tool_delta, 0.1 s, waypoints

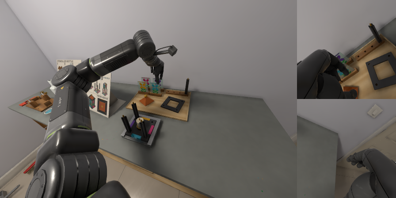R 328 91 66, 0 100 0, 69 0 72, 96, tips 15 -12 123, 21 106 124, 4 106 125, -13 107 122, -28 104 102. L 30 262 495, 0 100 1, -40 0 -92, 20, tips 15 -22 125, 15 -71 126, 6 -43 74, -10 -41 66, -21 -39 59. Base. Head 44 31. Camera 492, -7 62 78, 99 12 0

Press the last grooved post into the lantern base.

R500499499500500500500t500500500 L571399515502501501501t500500500i500500500m500500500r500500500l501500500 B500500500 E497499
